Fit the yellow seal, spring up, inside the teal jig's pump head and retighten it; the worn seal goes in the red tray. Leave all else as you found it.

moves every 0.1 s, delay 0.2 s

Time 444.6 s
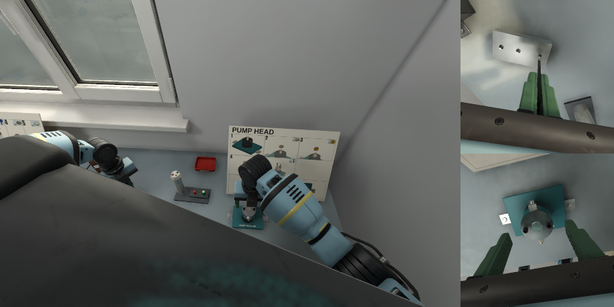C548 R519656323500600500600500493076e566605262 L404659342506600495566500575004e371559291 E522548

R500521499 L500517501
R500519500 L500511501
R500517499 L500506500
R500514499
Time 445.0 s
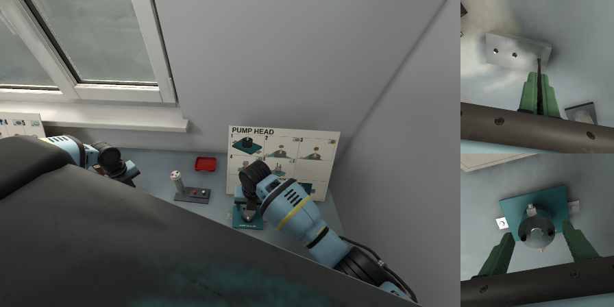C548 R519663323499600500600501493068e565606261 L404665343506600495566500575004e372563291 E522548

R500508500
hold
hold
R499500500500500500460
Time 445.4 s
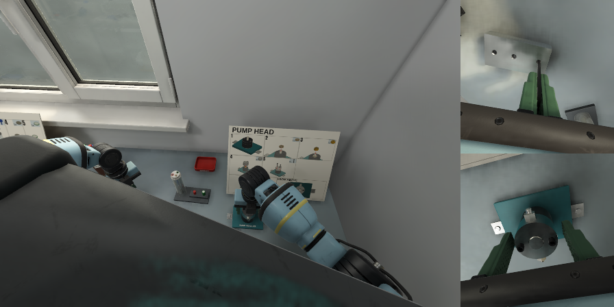C548 R519668322499600500600500493068e564607260 L404666343506600495566500575004e372564292 E522548

R500500500500500500460
R500500500500500500460
R500500500500500500460
R500500500500500500490
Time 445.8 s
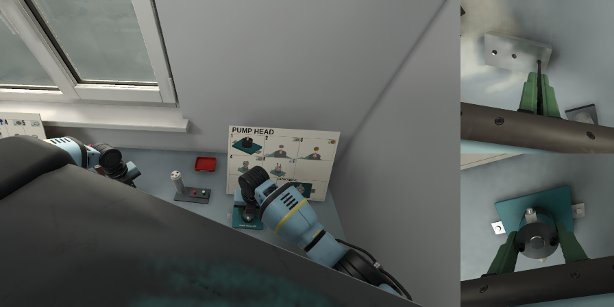C548 R519668322499600500600501493051e563607260 L404666343506600495566500575004e372564292 E522548

R500500500500500500490
R500500500500500500490
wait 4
R500485500e506496504 L500507500
R501471501 L500513500
R506462503 L500510500
R514462504 L500503499500500500522
R528471509 L500500499
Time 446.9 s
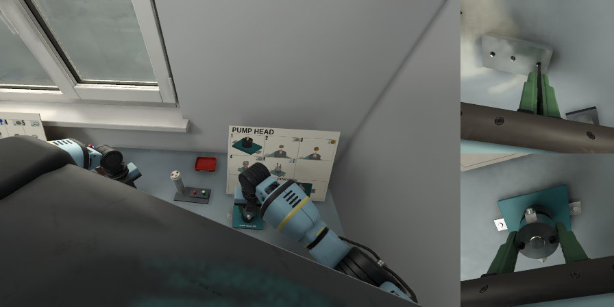C548 R519663322499600500600501493052e565606261 L404668343506600495566500575004e373566292 E522548

R539484513
R547494516
R549497516 L500498500
R550499516 L500486500
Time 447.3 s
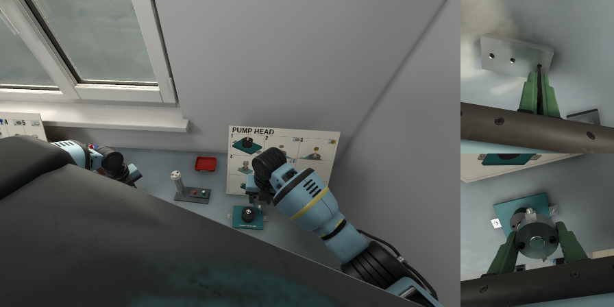C548 R530651326499600500600501493052e573603263 L404669343506600495566500575004e373567292 E522548

R549499516 L500472500
R549498516501501499500 L500464500
R547498515 L503463499500500500512
R541499513500500500500 L516469494
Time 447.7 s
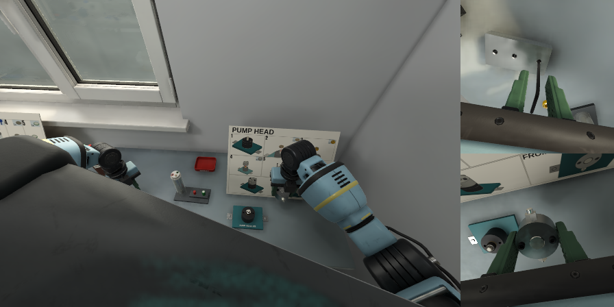C548 R551651333499600500600501493052e583599263 L404663343506600495566500575026e372563291 E522548

R531499510 L532478487500500500500
R517499506 L546489482501500501500
R505498502 L555497480
L559502480
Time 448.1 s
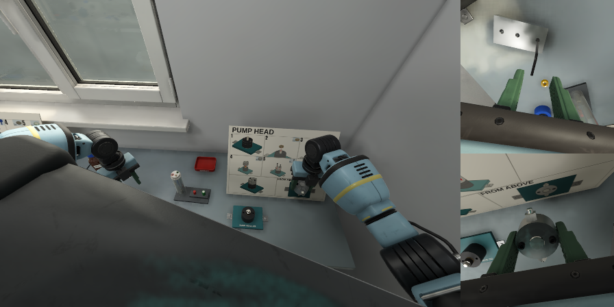C548 R569651339499600500600501492052e589595264 L411650340506600495566500575038e369555290 E522548

L559502482501500500500
L560501486501500501500
L561501488
L562502491501500501500
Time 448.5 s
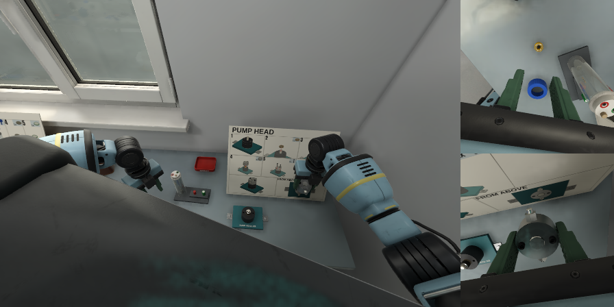C548 R570651339500600500600500492052e589594264 L435650332504600496566500575038e374566294 E522548

L562502493e542539522
L562502494e547535522
L562502495501500501500e552532519
L562501495e555528517
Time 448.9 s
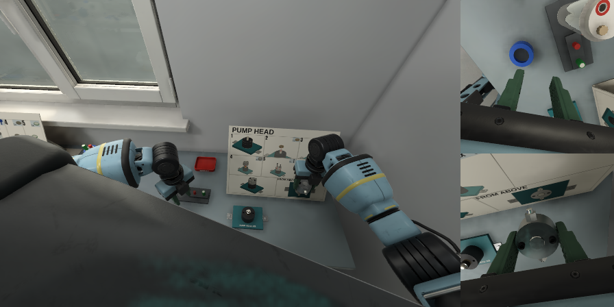C548 R570651339500600500600500492052e589594264 L462650327503600497566500575038e390584302 E522548

L562501495
L561503494501500501500
L561502494
L559505495
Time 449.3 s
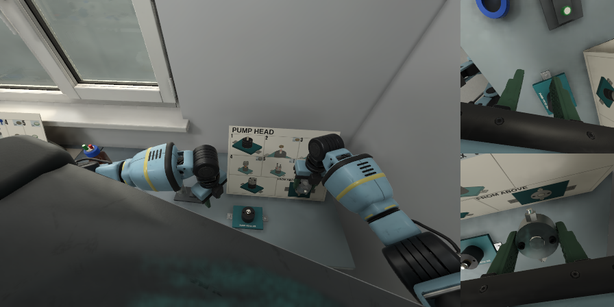C548 R570651339500600500600500492052e589594264 L489651325501600498566500575038e413597310 E522548

L552510495501500500500
L535517497
L517521499
L505515499500500500500
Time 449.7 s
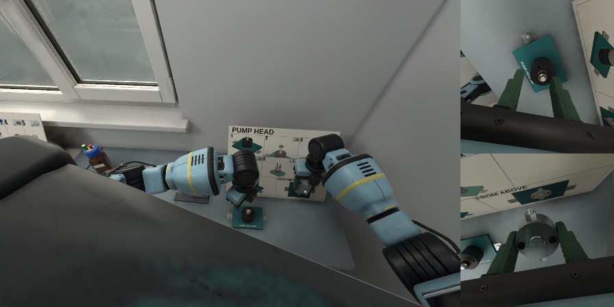C548 R570651339500600500600500492052e589594264 L514654323500600500566500575038e438602312 E522548

hold
L500501500
hold
L500502500
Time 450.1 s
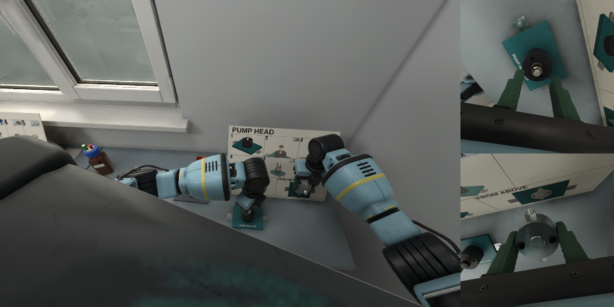C548 R570651339500600500600500492052e589594264 L519660323500600500566500575038e443604311 E522548

L500508500
L500516500
L500518500500499500500
L500515500
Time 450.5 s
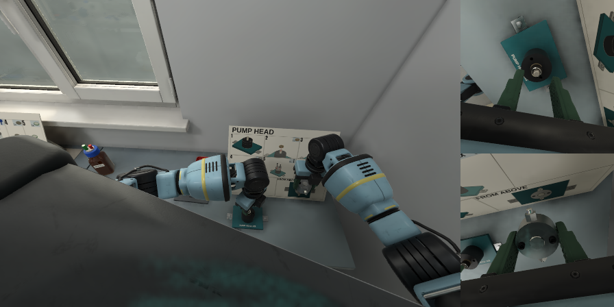C548 R570651339500600500600500492052e589594264 L519661323500600500566500575038e443604311 E522548

L500509500
hold
hold
L500499500500500500462
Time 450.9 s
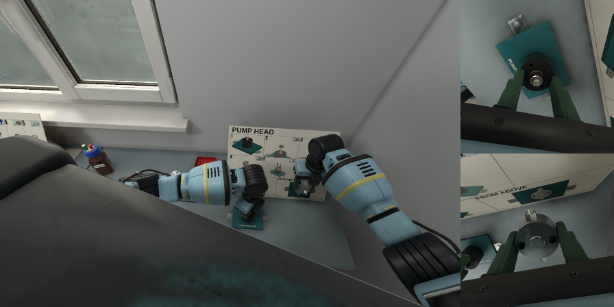C548 R570651339500600500600500492052e589594264 L519668323500600500566500575038e444606309 E522548

hold
hold
L500500501
hold
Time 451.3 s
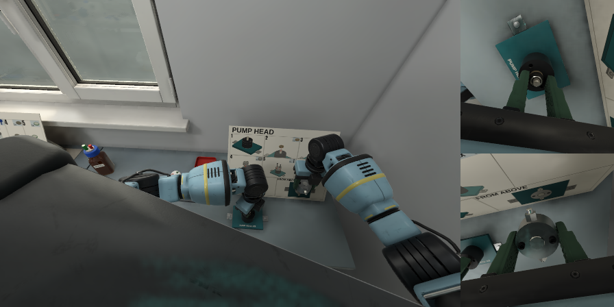C548 R570651339500600500600500492052e589594264 L519668323500600500566501575019e444606309 E522548

hold
L500487501
L498473502501498500500
L492466508502491500500
L485467515502481499500
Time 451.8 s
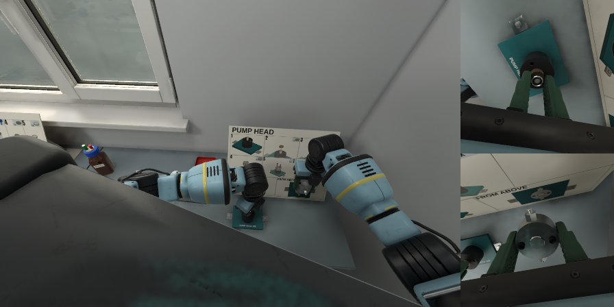C548 R570651339500600500600500492052e589594264 L518662323500600500565500576019e443604310 E522548

L474477527502468498500
L465489537503456498500
L460497542504450497500
L458499543505448496500
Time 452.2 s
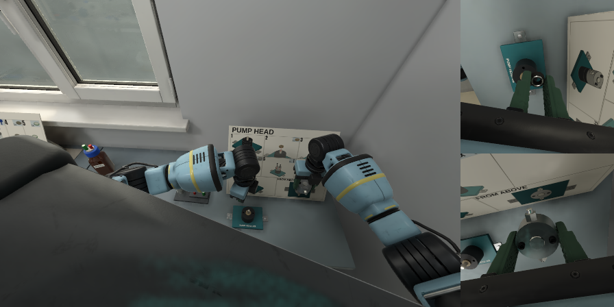C548 R570651339500600500600500492052e589594264 L508652334501600504525496597019e434603311 E522548

L458500543505448495500
L459500544505448494500
L461500545505448493500
L464500547504448492500
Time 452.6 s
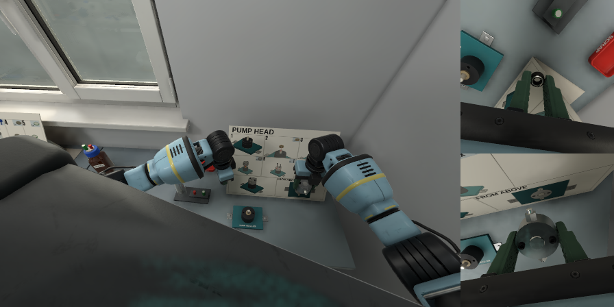C548 R570651339500600500600500492052e589594264 L492652351501599511458490590019e426604308 E522548

L467500550504448491500
L472501551505449491500
L478508549505454491500
L484516543504462491500
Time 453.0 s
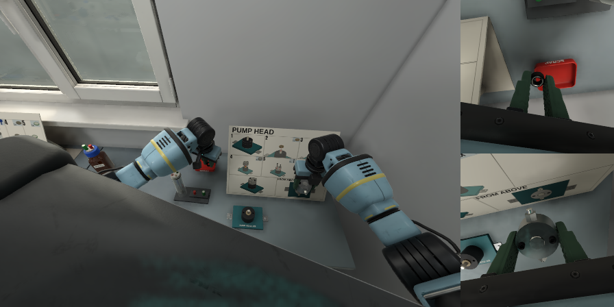C548 R570651339500600500600500492052e589594264 L477652372501598518406495534019e423604307 E522548

L490527530503474494500
L496535517502485497500
L499534507501494498500
L501526502501499499500
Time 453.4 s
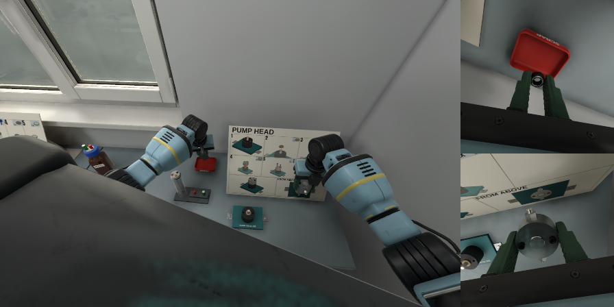C548 R570651339500600500600500492052e589594264 L471661387501597523401505484019e430605308 E522548

L501514500
hold
L501500500
L501500500500500500500
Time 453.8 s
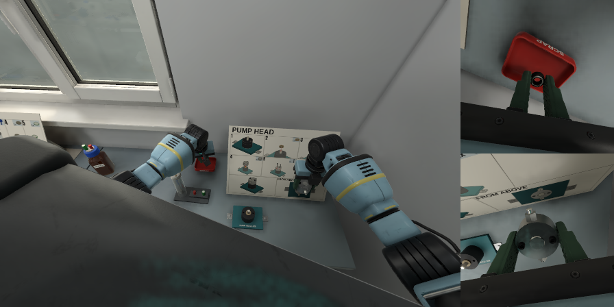C548 R570651339500600500600500492052e589594264 L470670389502597524402506481019e434606308 E522548

L501501500
L500508499
L500516499
L501519499
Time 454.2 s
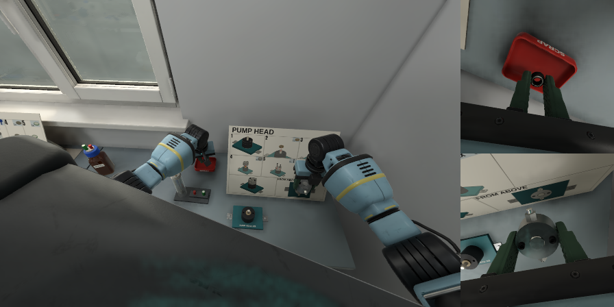C548 R570651339500600500600500492052e589594264 L471671389502597524402506481019e435606308 E522548

L501516499
L501509499
L500503500500500500510
hold
